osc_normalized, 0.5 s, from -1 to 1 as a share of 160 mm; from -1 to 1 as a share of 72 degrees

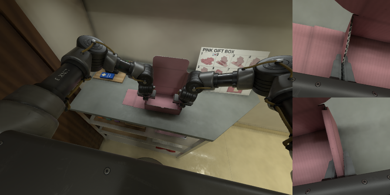R 555 -126 23, 32 0 -95, -2 -100 0, 12. L 565 97 28, 37 2 -93, -1 -100 -3, 3. Base. Head 11 54. Camera 119 16 652, 57 11 -81, 20 -98 0

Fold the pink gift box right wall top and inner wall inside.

[-0.002, 0.000, -0.032, 0.000, 0.000, 0.000, 0.80, 0.000, 0.000, 0.000, 0.000, 0.000, 0.000, 1.00, 0.000, 0.000, 0.000, 0.000, 0.000]
